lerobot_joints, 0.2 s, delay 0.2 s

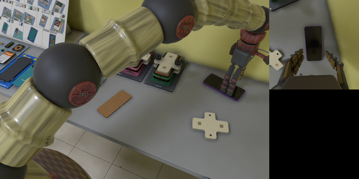R joints 20 56 14 47 0 62 -101, 788 -269 47, 0 0 -100, 99 -15 0, 85. Torso joints 195. Base. Camera 23 -338 744, 56 39 -73, 56 -83 -2
{"j1.pos": 19.7, "j2.pos": 56.5, "j3.pos": 14.4, "j4.pos": 46.5, "j5.pos": 0.3, "j6.pos": 62.2, "j7.pos": -101.2, "grip.pos": 65, "t1.pos": 194.7, "forward.pos": 0.0, "left.pos": 0.0, "turn_left.pos": 0.0}

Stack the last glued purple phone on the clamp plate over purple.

{"j1.pos": 19.6, "j2.pos": 56.7, "j3.pos": 14.5, "j4.pos": 46.5, "j5.pos": 0.3, "j6.pos": 61.9, "j7.pos": -101.1, "grip.pos": 65, "t1.pos": 194.7, "forward.pos": 0.0, "left.pos": 0.0, "turn_left.pos": 0.0}
